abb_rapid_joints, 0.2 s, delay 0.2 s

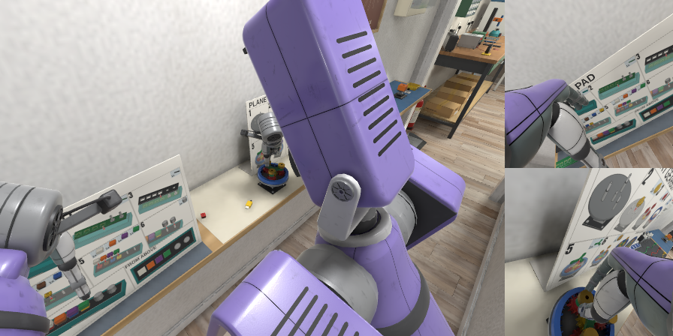R joints 133 64 -112 116 60 -96 116, 488 -343 980, 1 2 -100, 44 -90 -1, 10, tips 14 29 124, 15 63 125, 7 45 62, -10 43 56. L joints 38 102 22 129 96 -80 43, 391 308 1173, 0 0 -100, -100 0 0, 96, tips 15 12 123, 21 -106 124, 4 -106 125, -13 -107 122. Torso joints 425. Base. Camera 33 302 1544, 50 -62 -61, -76 -65 3
T_ROB_R: MoveAbsJ [132.6,63.8,-111.9,116.2,60.0,-95.6,116.1], vmax, fine, tool0;
T_ROB_R: g_MoveTo 10.2;
T_ROB_R: Set_thumb [13.6,29.0,124.3];
T_ROB_R: Set_index [15.4,63.3,125.0];
T_ROB_R: Set_middle [6.8,45.1,62.4];
T_ROB_R: Set_ring [-9.8,42.6,56.0];
T_ROB_L: MoveAbsJ [38.4,102.0,21.5,128.8,96.0,-80.2,43.0], vmax, fine, tool0;
T_ROB_L: g_MoveTo 96.0;
T_ROB_L: Set_thumb [15.0,12.0,123.1];
T_ROB_L: Set_index [21.1,-105.6,124.2];
T_ROB_L: Set_middle [4.0,-106.2,125.3];
T_ROB_L: Set_ring [-12.6,-106.9,121.5];
Set_torso [425.4];
Set_base [0.0,0.0,0.0];

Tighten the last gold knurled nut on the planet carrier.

T_ROB_R: MoveAbsJ [133.9,47.6,-117.2,93.2,86.3,-109.4,155.4], vmax, fine, tool0;
T_ROB_R: g_MoveTo 0.0;
T_ROB_R: Set_thumb [18.5,43.1,120.3];
T_ROB_R: Set_index [17.1,50.9,120.6];
T_ROB_R: Set_middle [6.8,44.5,62.8];
T_ROB_R: Set_ring [-9.8,42.9,56.1];
T_ROB_L: MoveAbsJ [38.7,102.3,21.8,128.6,96.5,-80.3,42.9], vmax, fine, tool0;
Set_torso [423.5];
